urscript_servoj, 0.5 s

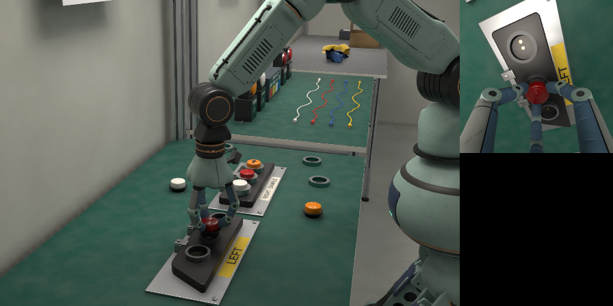R joints -34 43 90 -7 41 -90, 452 314 869, 2 -1 -100, -64 77 -2, 33, tips 0 -23 146, 22 13 146, -21 12 146. Torso joints 291. Base. Camera 160 1222 1368, 25 -91 -34, -96 -27 1
servoj([-0.5940, 0.7588, 1.5624, -0.1269, 0.7159, -1.5771])
rq_move(196)
set_thumb([0.000, -0.023, 0.146])
set_index([0.022, 0.013, 0.146])
set_middle([-0.021, 0.012, 0.146])
set_torso([0.291])
set_base([0.000, 0.000, 0.0000])

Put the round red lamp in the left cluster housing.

servoj([-0.5925, 0.7773, 1.5614, -0.1291, 0.6980, -1.5748])
rq_move(222)
set_thumb([0.000, -0.007, 0.139])
set_index([0.003, 0.000, 0.136])
set_middle([-0.001, 0.002, 0.136])
